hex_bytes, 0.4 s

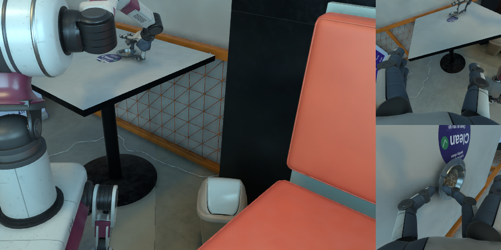R -248 560 1637, -46 75 48, -51 -67 54, 13, tips 0 -15 144, 23 103 129, 0 16 147, -23 103 129. L -953 392 1270, 63 38 67, 61 28 -74, 126, tips 0 76 145, 23 -74 147, 0 -74 147, -23 -74 147. Camera 1334, 1 50 86, 100 -1 0

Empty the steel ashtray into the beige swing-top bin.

80380B7E7800800800DBA8007F0807800800800800800800800800800800800800800800800000800800800800800800800800800800800800
